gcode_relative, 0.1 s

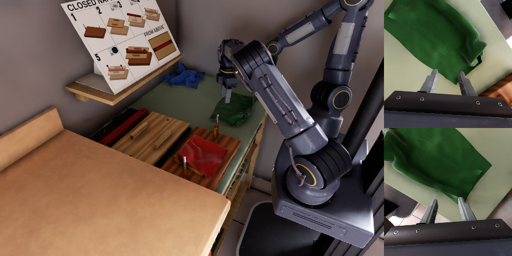R 359 -311 81, 18 0 -98, 64 -76 12, 45. L 466 -160 92, 0 0 -100, -64 77 0, 45. Base. Camera 161 797 680, 35 -71 -61, -89 -45 1

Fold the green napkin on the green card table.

T1 G91 G1 X1.1 Y0.1 Z-0.4 A0.1 B0.1 C0.4 S45.0
